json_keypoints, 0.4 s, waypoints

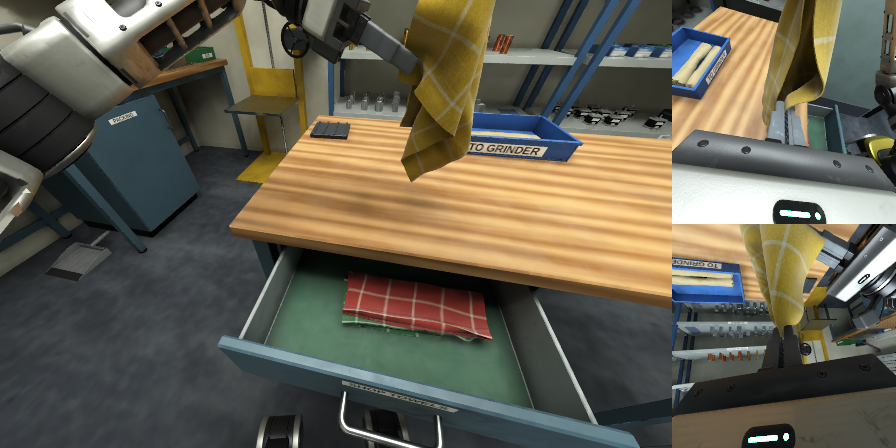R 480 -166 1225, 66 8 -75, -16 99 -3, 3. L 466 -110 1073, -23 -86 -45, -97 26 0, 2. Base. Head -3 43. Camera 123 -4 1116, 73 -4 -68, -5 -100 0
{"right": {"points": [400.3, -175.7, 1314.4, 481.6, -177.0, 1225.3, 477.8, -154.3, 1224.6]}, "left": {"points": [493.1, -6.3, 1127.4, 455.2, -107.1, 1073.3, 476.4, -112.8, 1073.4]}, "base": [0.0, 0.0, 0.000], "head": [-0.050, 0.751]}

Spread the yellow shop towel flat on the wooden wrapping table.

{"right": {"points": [383.4, -196.3, 1306.0, 459.1, -173.4, 1215.2, 450.4, -155.4, 1214.7]}, "left": {"points": [482.2, 19.1, 1169.3, 446.3, -71.5, 1098.4, 468.8, -77.5, 1098.4]}, "base": [-0.2, 0.2, 0.000], "head": [-0.047, 0.751]}
